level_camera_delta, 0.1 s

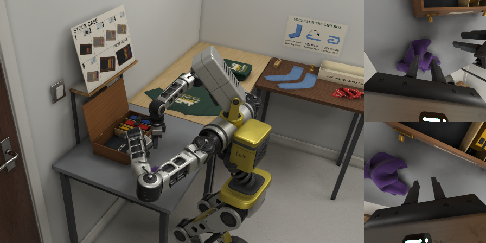R -71 1115 1486, -4 100 -1, -16 0 99, 32. L -111 1090 1341, 14 90 41, 68 -39 62, 30. Base. Camera 1199, 3 55 84, 100 -6 0

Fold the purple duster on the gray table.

R478512458497484497500 L503504465502504497500 B500500500
